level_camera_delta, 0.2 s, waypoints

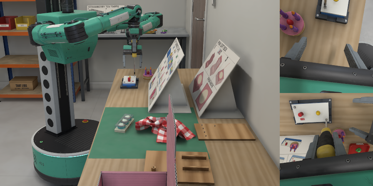R -37 392 1848, 0 100 -1, -11 1 99, 29. L -50 514 1946, -2 87 -50, -100 0 3, 86. Base. Camera 582, 0 34 94, 100 1 0

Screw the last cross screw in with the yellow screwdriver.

R499500500500470500472 L500500500 B500500500
